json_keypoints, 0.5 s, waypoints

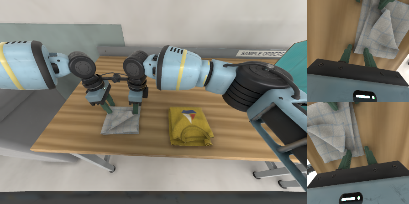R 516 78 15, -6 13 -99, 100 1 -6, 40. L 515 195 15, -7 -15 -99, -100 -2 7, 36. Base. Head 0 50. Camera 222 0 401, 64 0 -76, 0 -100 0
{"right": {"points": [523.2, 62.2, 133.5, 486.0, 78.0, 16.6, 546.0, 78.4, 13.0]}, "left": {"points": [523.3, 214.1, 133.5, 487.1, 195.0, 17.3, 543.1, 196.0, 13.2]}, "base": [0.0, 0.0, 0.000], "head": [0.000, 0.871]}

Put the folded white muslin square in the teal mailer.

{"right": {"points": [517.7, 62.2, 131.1, 489.7, 78.2, 13.7, 530.5, 78.4, 11.1]}, "left": {"points": [519.1, 214.0, 131.9, 488.6, 195.0, 15.3, 533.0, 195.8, 12.0]}, "base": [0.0, -0.1, 0.000]}
